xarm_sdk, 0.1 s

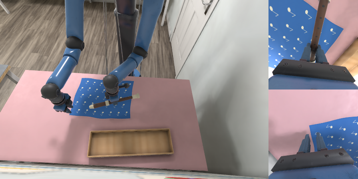R 627 -146 854, 0 0 -100, -98 -19 0, 24. L 500 103 852, 0 1 -100, 86 51 1, 22. Camera 826 288 1624, -50 -10 -86, -26 97 4
right.set_servo_cartesian([627.0, -146.2, 854.4, 179.8, -0.1, -79.1])
right.set_gripper_position(219)
left.set_servo_cartesian([499.9, 103.2, 851.6, 179.6, -0.2, 120.6])
left.set_gripper_position(196)

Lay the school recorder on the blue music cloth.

right.set_servo_cartesian([627.0, -146.2, 854.3, 179.8, -0.1, -79.1])
left.set_servo_cartesian([500.7, 50.6, 849.5, 179.8, 0.3, 114.1])
left.set_gripper_position(0)
